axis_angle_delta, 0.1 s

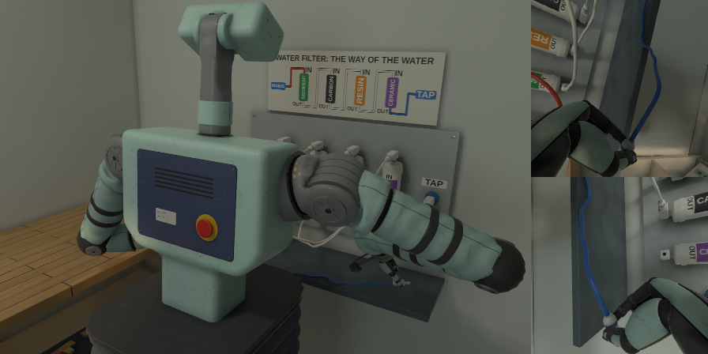R 404 -287 874, 17 -52 -84, 92 40 -6, 3, tips 12 27 104, 13 49 105, 5 37 53. L 339 212 833, 18 36 -92, -94 34 -5, 4, tips 13 -27 104, 13 -48 105, 6 -37 53. Camera -618 -493 1433, 82 49 -28, 52 -86 1

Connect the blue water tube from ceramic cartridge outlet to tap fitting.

right position: -0.9 0.0 1.9; rotation: 0.02 0.15 0.99 5.0; gripper: 0.0; thumb: 0.4 2.9 -1.3; index: 0.5 -2.6 -1.4; middle: 0.0 0.0 0.1
left position: -1.3 -5.2 0.1; rotation: -0.24 0.02 -0.97 6.0; gripper: 0.0; thumb: 0.4 -2.8 -1.3; index: 0.6 2.7 -1.5; middle: 0.0 0.0 0.0
